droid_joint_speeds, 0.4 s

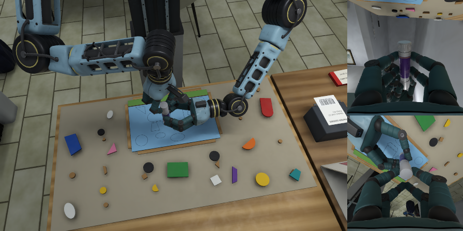R joints 37 21 -67 112 46 -109 125, 325 -41 208, -7 -6 -100, 64 -77 0, 16, tips 19 -15 129, 19 17 130, -19 4 130, -19 -4 130. L joints 20 30 -71 69 -22 53 -44, 337 -24 142, 0 -100 -3, 100 0 -5, 15, tips 19 15 129, 19 -16 131, -19 -16 131, -19 15 130. Torso joints 875. Base. Camera 723 -53 805, -50 7 -86, 17 99 -2

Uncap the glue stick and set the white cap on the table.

[0.17, 0.04, -0.08, 0.06, 0.18, 0.01, 0.12, 0.99, 0.000, -0.001, 0.003, 0.000, 0.000, -0.003, 0.000, 0.000, 0.000, 0.000, 0.000, 0.000, 0.00, 0.00, 0.00, 0.00, 0.00, 0.00, 0.00, 1.00, 0.000, 0.000, 0.000, 0.000, 0.000, 0.000, 0.000, 0.000, 0.000, 0.000, 0.000, 0.000, 0.000, 0.000, 0.000, 0.000]
